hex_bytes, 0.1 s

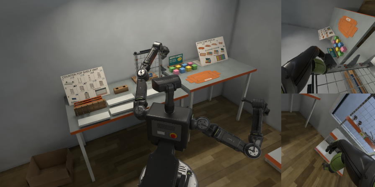R 773 931 1060, 7 100 5, 78 -8 63, 42, tips 15 18 124, 24 75 125, 6 75 125, -10 40 66, -21 39 59. L 168 681 1721, -19 78 59, -91 8 -41, 0, tips 15 -38 124, 24 -50 126, 6 -53 125, -10 -43 56, -22 -42 51. Base. Camera 1798, -4 53 85, 100 7 0

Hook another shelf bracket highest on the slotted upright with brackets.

8008008008008008008FD8008008008008008008008008008008008008008008007FC7E78247E580A7CCFFF800800800800800800800800800800800800800800800800800800
